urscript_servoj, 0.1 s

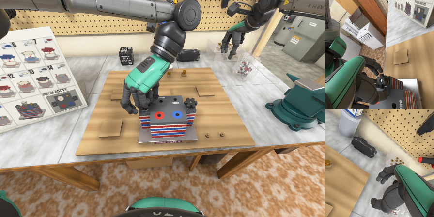R joints 115 38 -112 64 -84 54 -160, 683 -253 145, 0 0 -100, 99 11 0, 45, tips 15 17 124, 24 77 125, 7 77 126, -10 40 66, -22 39 60. L joints 121 17 -108 96 130 -115 -162, 355 73 138, -9 -1 -100, 58 -82 -4, 45, tips 15 -17 124, 24 -76 125, 6 -77 125, -10 -40 64, -21 -39 59. Torso joints 291. Base. Head 3 44. Camera 115 4 394, 66 4 -75, 5 -100 0
servoj([2.0035, 0.6658, -1.9570, 1.1185, -1.4626, 0.9382, -2.7855]) # right
rq_move(134) # right
set_thumb([0.015, 0.017, 0.124]) # right
set_index([0.024, 0.077, 0.125]) # right
set_middle([0.007, 0.077, 0.126]) # right
set_ring([-0.010, 0.040, 0.066]) # right
set_little([-0.022, 0.039, 0.060]) # right
servoj([2.1061, 0.3029, -1.8845, 1.6692, 2.2729, -2.0118, -2.8309]) # left
rq_move(136) # left
set_thumb([0.015, -0.017, 0.124]) # left
set_index([0.024, -0.076, 0.125]) # left
set_middle([0.006, -0.077, 0.125]) # left
set_ring([-0.010, -0.040, 0.064]) # left
set_little([-0.021, -0.039, 0.059]) # left
set_torso([0.291])
set_base([0.000, 0.000, 0.0000])
set_head([0.0540, 0.7663])

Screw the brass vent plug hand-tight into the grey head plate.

servoj([2.0043, 0.6648, -1.9569, 1.1180, -1.4626, 0.9391, -2.7852]) # right
set_little([-0.021, 0.039, 0.060]) # right
servoj([2.1091, 0.3457, -1.9167, 1.6289, 2.3981, -1.9459, -2.6253]) # left
set_thumb([0.015, -0.016, 0.124]) # left
set_ring([-0.010, -0.040, 0.065]) # left
set_base([0.000, 0.000, -0.0003])
set_head([0.0535, 0.7638])
